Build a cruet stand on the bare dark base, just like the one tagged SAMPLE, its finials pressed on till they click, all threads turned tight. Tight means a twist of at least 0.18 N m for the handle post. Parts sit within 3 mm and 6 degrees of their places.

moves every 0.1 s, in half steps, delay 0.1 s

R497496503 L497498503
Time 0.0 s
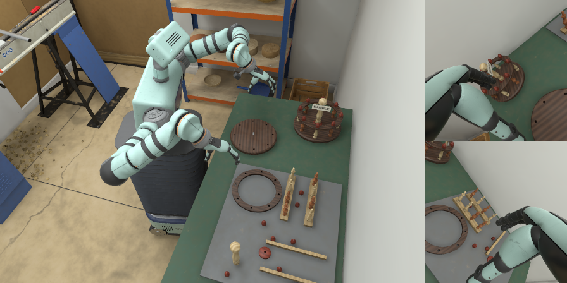C549 R491708407500600500600500490081t513490603i518589604m503590605e405700395 L533719505500600500400500510081t513510603i518411604m503410605e511696580

Rm500499500
Ri498500500m500484499
Ri496500500m500463488 L499496503
Ri496500500m501453468
Ri497500500m502464463
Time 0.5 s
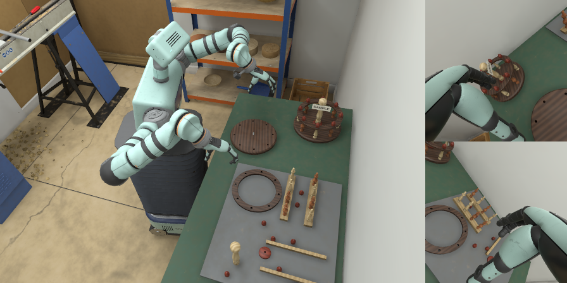C549 R491708407500600500600500490069t513490603i515589604m504553593e405700395 L533719505500600500400500510081t513510603i518411604m503410605e511696580

Rm501483472
hold
Rm500498494
Rm500500496
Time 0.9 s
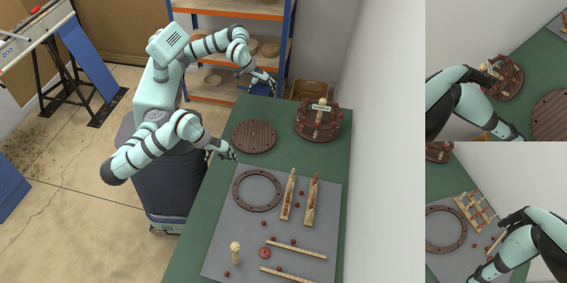C549 R491708407500600500600500491061t513489603i513589604m505536565e405700395 L533719505500600500400500510081t513510603i518411604m503410605e511696580

R503492497500504500500t500506501i500495501 L495498515
R510486487500510500500t500509500i499490498 L494498533
R519502473500516500500t500512495i500488494 L493496560
R531532456499524498500t500513488i500487487 L491496582
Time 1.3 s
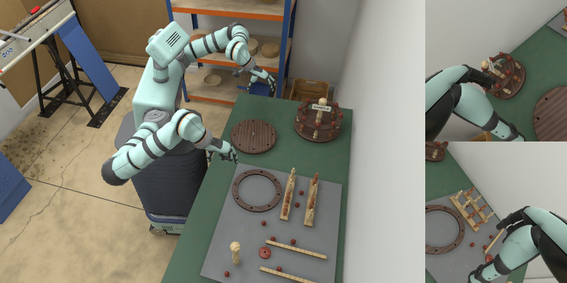C549 R493708404500600501599501484046t513499603i513578603m505537563e407699394 L533719512500600500400500510081t513510603i518411604m503410605e511695587

R538558445497530499500t500513492i500492496 L488496596e489510587
R538572441497534499500t500516498i501486498m501500498 L487496603e482516592
R540578440497536499500t500500497i500499497m501500500 L488498605e473514596
R540580440499536498500t500502498i500497498 L489496607e464514595
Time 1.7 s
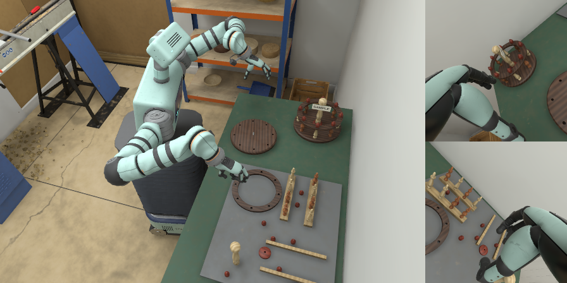C549 R503723391499600501592501460025t513514596i513565596m505537562e410699394 L530720534501600499400501510081t513510603i518411604m503410605e506698608

R538580441499536498500t501511496i501490497m500500498 L489496607e457518594
R538580441497536499500t500497497i500503498m499500500 L487498608e451524590
R540580442497536499500t500503500i500497498m500500499 L489496607
R542580441497536499500t499491498i499509498m500500502 L489498607
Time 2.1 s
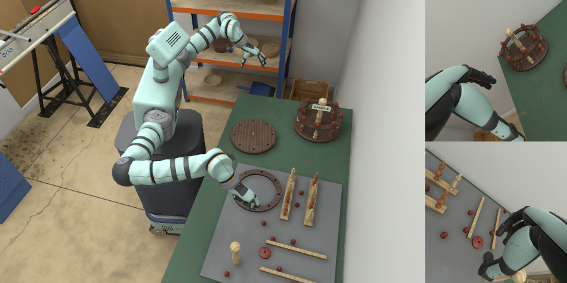C549 R512741378499600501578501437024t513514593i513564593m505537561e419699392 L528719556501600499401501510081t513510603i518411604m503410605e495702628

R540582440497536499500m500500501 L489498607
R539582442497536499500 L488496605
R536584446497532497500 L486496606e402506565
R533584449497526497500t500499500i500501500 L487498608e387494556
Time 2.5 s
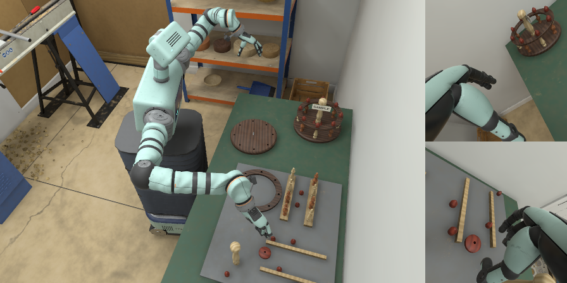C549 R521760365499600501559501419032t512509591i513570592m505537562e433702390 L526719579500600499401500510081t513510603i518411604m503410605e474705645

R525578461497518499500 L488500605e362456539
R516568476 L487498599501500502500
R507544486 L488494585
L489492567501500497500
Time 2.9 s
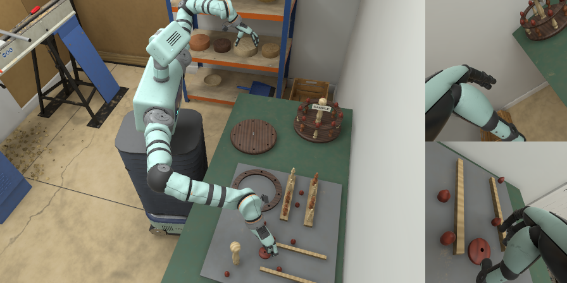C549 R525774359499600500553501415032t512509591i513570592m505537562e441707390 L524720598499600500401499510081t513510603i518411604m503410605e449694649

L495496544
L498500520
hold
hold
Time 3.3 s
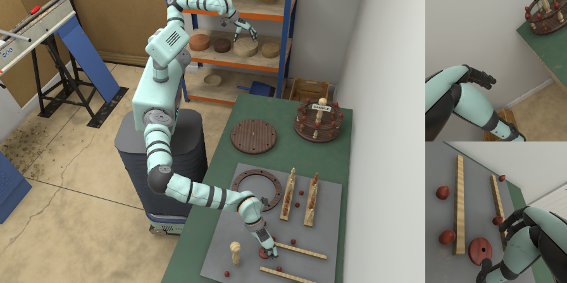C549 R525775358500600500553500415032t512509591i513570592m505537562e442708390 L523719606500600500401500510081t513510603i518411604m503410605e436686646

hold
L496496500
hold
R496494502 L494494500
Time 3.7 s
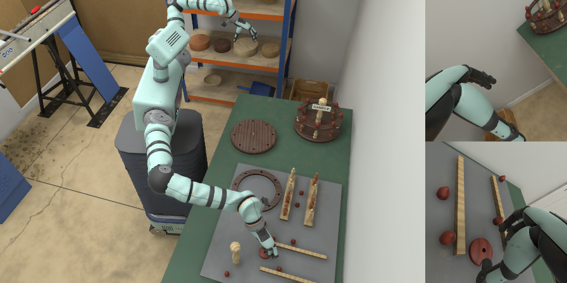C549 R525775358500600500553500415032t512509591i513570592m505537562e442708390 L523719605500600500401500510081t513510603i518411604m503410605e436686646

R496494502
hold
hold
R495508498
R494520496
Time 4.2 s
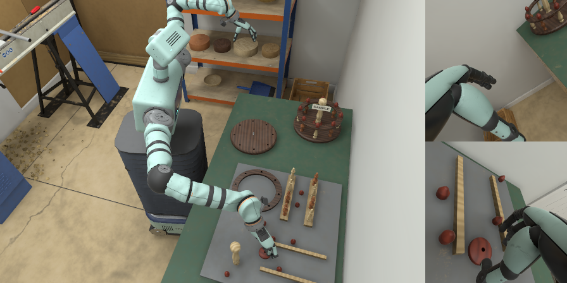C549 R525775358500600500553500415032t512509591i513570592m505537562e442708390 L522719605500600500401500510081t513510603i518411604m503410605e436686646

R497524497
R497524499
R497524499
R498522501
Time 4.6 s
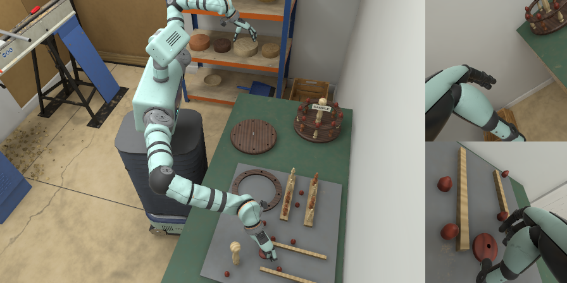C549 R524781357500600500553500415032t512509591i513570592m505537562e443710390 L522719605500600500401500510081t513510603i518411604m503410605e436686646

R498516501
R498510501499500498500
hold
R498504501
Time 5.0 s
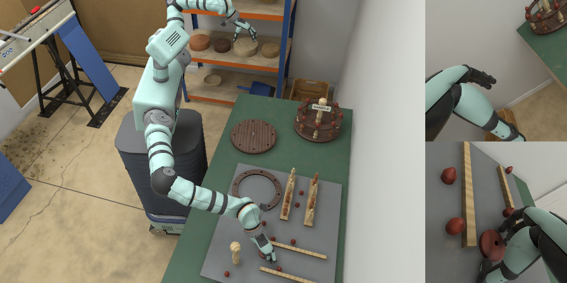C549 R524784357500600500553500415032t512509591i513570592m505537562e444710390 L522719605500600500401500510081t513510603i518411604m503410605e436686646

hold
Rt501502500i500497500
Rt501504500i500495500
hold
Ri500495500
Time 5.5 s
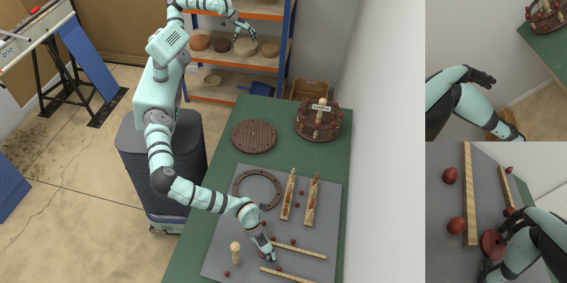C549 R524784358500600500553500415029t512510591i513566592m505537562e444711390 L522719606500600500401500510081t513510603i518411604m503410605e436686646

Ri501495500
Rt502506500i501495500
Ri501495500
Rt501502500i500499500
Rt500505499i500495498m500500499
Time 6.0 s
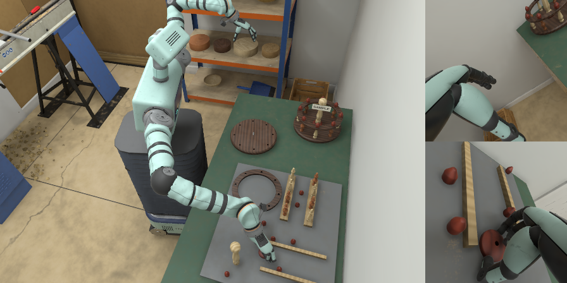C549 R524784358500600500553499415025t513513591i514563592m505537562e444711390 L522719606500600500401500510081t513510603i518411604m503410605e436686646

Rt500509498i501490497m500500497
Rt501513497i502487495
R497494499t501512498m500500497
R497486499m500500497
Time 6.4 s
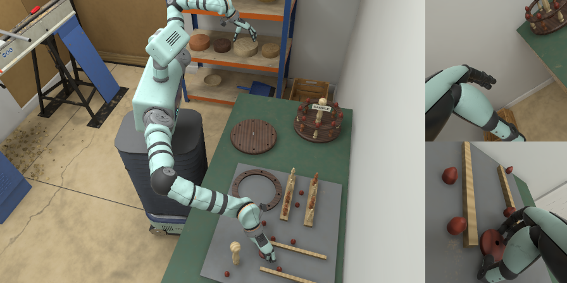C549 R524784358500600500553499415023t513514590i514563591m505537560e444711390 L522719606500600500401500510081t513510603i518411604m503410605e436686646

R498478501
R499474503t500512497i502487496m500500497
hold
R496492502
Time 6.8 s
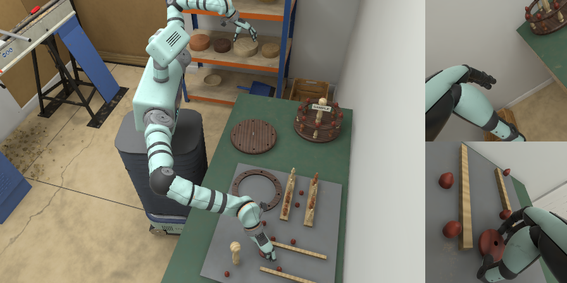C549 R524781358500600500553499415023t513514591i514562591m505537556e443709390 L522719605500600500401500510081t513510603i518411604m503410605e436686646

Rm500500498
hold
hold
R498496501m500501498
R499488507
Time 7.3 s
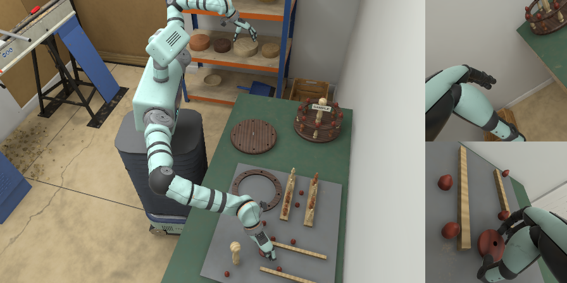C549 R524781357500600500553500415023t513514591i514562591m505537554e443709390 L522719605500600500401500510081t513510603i518411604m503410605e436686646

R500474515500496500500
R500466535500492500500
R499464564500490500500
R500464587500488500500
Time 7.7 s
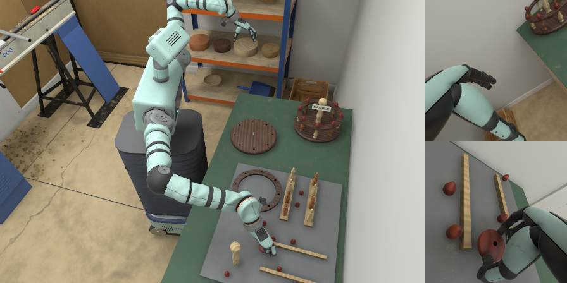C549 R524776363500600499556499417024t513514591i514562591m505538552e440707390 L522719605500600500401500510081t513510603i518411604m503410605e436686646

R501470600500486500500
R502476601503486501500
R501482600503488501500e509486505
R500484587500490500500e510488504
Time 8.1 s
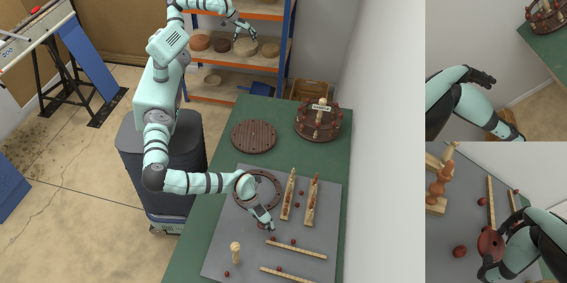C549 R525770384500600500564499423023t513514591i514562591m505538552e438704390 L522719605500600500401500510081t513510603i518411604m503410605e436686646

R501488569501490502500e512498502
R500492563503490501500
R500490567502492499500
R499488581500490500500
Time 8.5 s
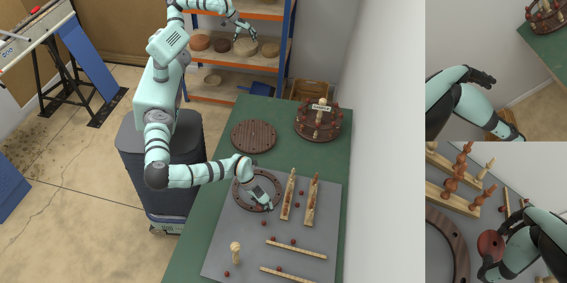C549 R525768400500600499569499428023t513514591i514562591m505538552e441704391 L522719605500600500401500510081t513510603i518411604m503410605e436686646

R502488597501486502500
R501488606501486502500
R500488608500486500500
R500488608502486499500
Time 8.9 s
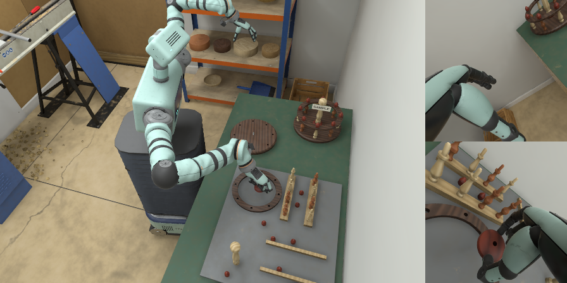C549 R525766421500600499576499435023t513514591i514562591m505538552e450704393 L522719605500600500401500510081t513510603i518411604m503410605e436686646

R501488606502486499500e566494527
R501490606501486502500
R500492608501484502500
R500494608502484499500
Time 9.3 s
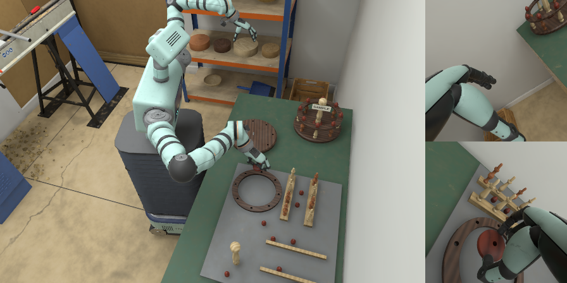C549 R526764445500600499582500443023t513514591i514562591m505538552e465703400 L522719605500600500401500510081t513510603i518411604m503410605e436686646

R499494607502486499500
R499496607500486500500
R501498604500486500500t499513496
R501500591502488499500
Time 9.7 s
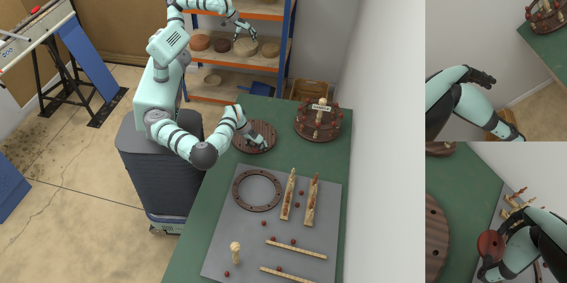C549 R526764468500600499588499453023t513514591i514562591m505538552e482702413 L522719605500600500401500510081t513510603i518411604m503410605e436686645

R500500572503490501500
R497500555502492499500
R497502545502492499500
R499508550502492499500
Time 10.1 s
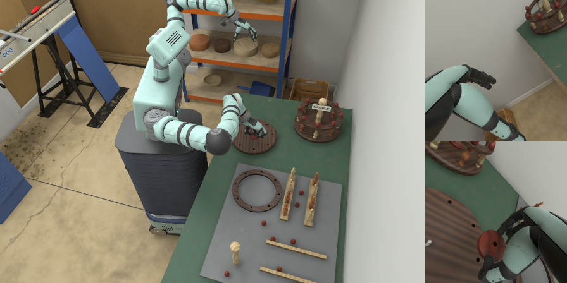C549 R526765484500600499591500459023t512514591i514562591m505538552e490702423 L522719606500600500401500510081t513510603i518411604m503410605e436686645

R499518565500492500500
R499530565500492500500
R498538546
R497532523
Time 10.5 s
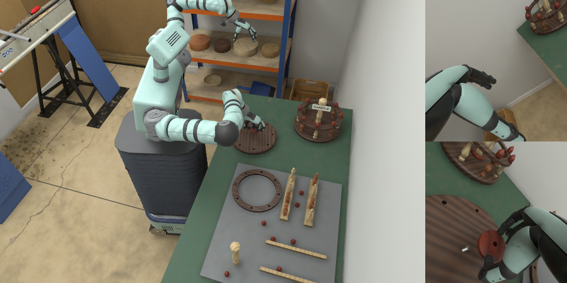C549 R526769496500600499593500464023t512514591i514562592m505538552e496704433 L522719606500600500401500510081t513510603i518411604m503410605e436686645

R498516505
hold
hold
R497496499
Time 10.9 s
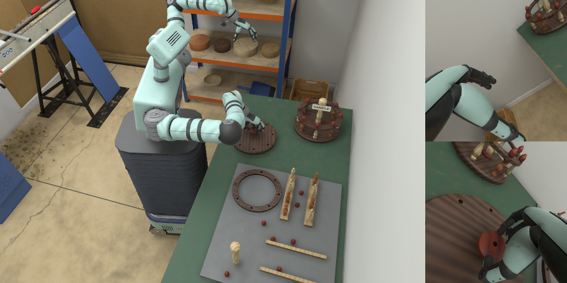C549 R526774499500600500593500464023t512514591i514562592m505538552e498707436 L522719605500600500401500510081t513510603i518411604m503410605e436686645

R497498499
R497504499
R497510497
R497510497
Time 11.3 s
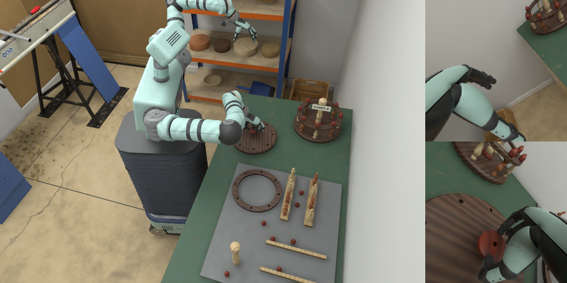C549 R526775499500600500593500464023t512514591i514562592m505538552e498708436 L522719606500600500401500510081t513510603i518411604m503410605e436686645

R497510497
R497512499
R497512499
R497510499
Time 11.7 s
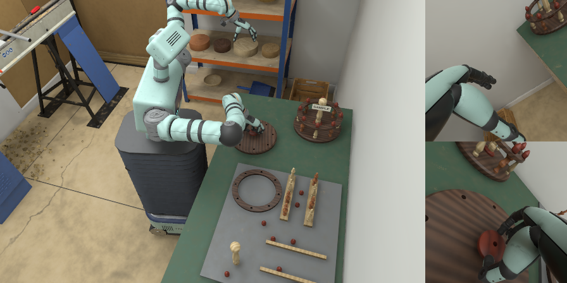C549 R526778499500600500593500464023t511514591i514562592m505538552e498710437 L522719606500600500401500510081t513510603i518411604m503410605e436686645

R497508499
R497506499
R497504499t502512496
hold
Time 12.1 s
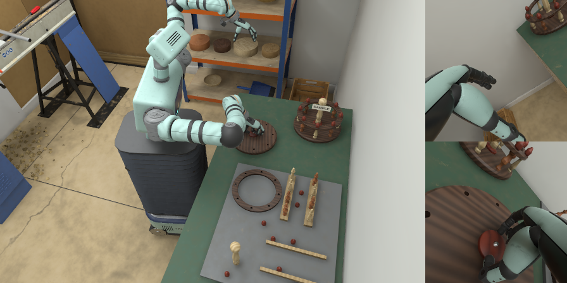C549 R526780499500600500593500465023t511514591i514562592m505538552e499711437 L522719606500600500401500510081t513510603i518411604m503410605e436686645

hold
hold
Rt501506498i501493498
Rt499500500i500499500
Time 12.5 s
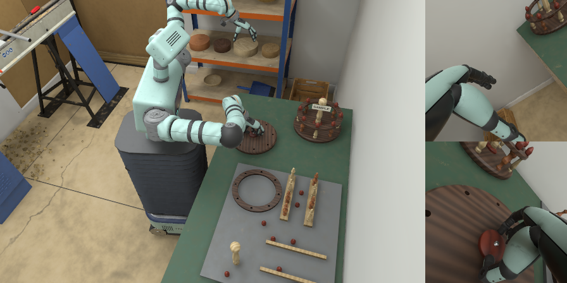C549 R526780499500600500594500465023t512514591i514562592m505538552e499711437 L522719606500600500401500510081t513510603i518411604m503410605e436686645

Rt500499500i500501500
Rt499498500i500502500
Rt499497501i500502500
Rt498497501i499503500
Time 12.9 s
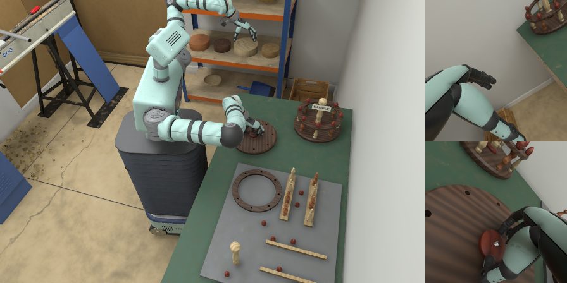C549 R526780499500600500593500465025t511513591i513564592m505538552e499712437 L522719606500600500401500510081t513510603i518411604m503410605e436686645

Rt501492504i499508502m500499504
Rt502495502m500498506
Ri500504501m500499507
Rt502498500m500500505
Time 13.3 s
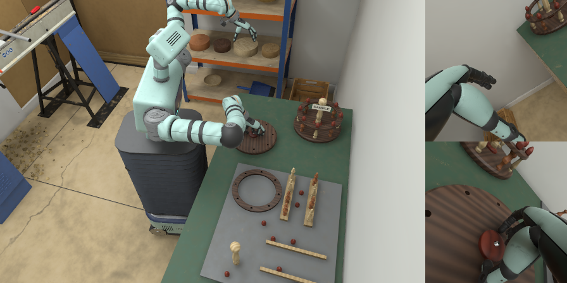C549 R526780499500600500594500465033t511508593i512571594m505536557e499711437 L522719606500600500401500510081t513510603i518411604m503410605e436686645

R497492499t503499500m500500504
R497480499m500500503
R497470499t501500500
R497466499
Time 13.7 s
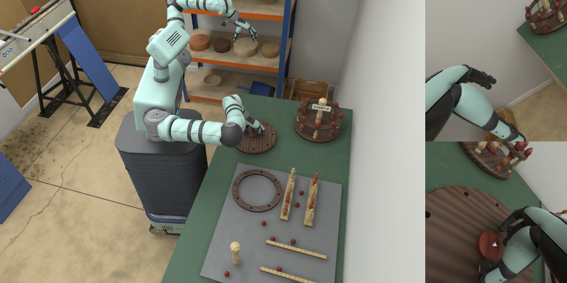C549 R526778499500600500593500464034t514507593i513571594m505536562e498709436 L523719606500600500401500510081t513510603i518411604m503410605e436686645

R497474499t499500500
hold
hold
hold
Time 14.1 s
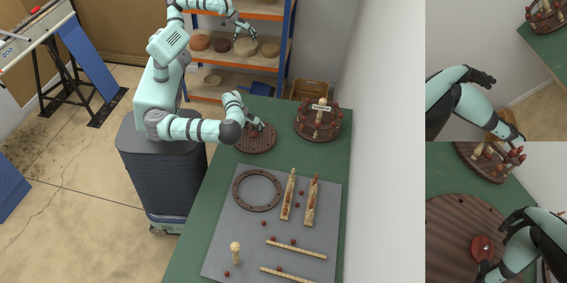C549 R526774499500600500594500465034t513507593i513571594m505536562e498707436 L522719606500600500401500510081t513510603i518411604m503410605e436686645

hold
hold
R498498496
hold
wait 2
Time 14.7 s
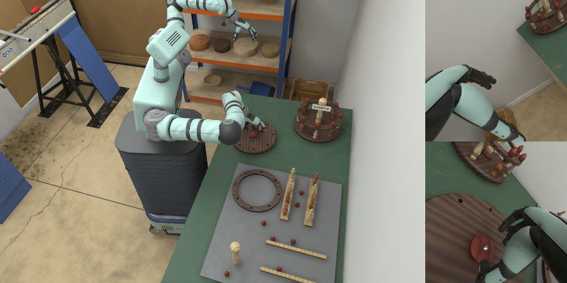C549 R526774499500600500593500464034t513507593i513571594m505536562e498707436 L522719606500600500401500510081t513510603i518411604m503410605e436686645

Ri500501501
Rt501497505i501505507m500501510
Rt501491509i503511510m499510527
Rt502486510i505513509m499535540
Rt502486506i506509505m500546533
Rt500492502m501543516
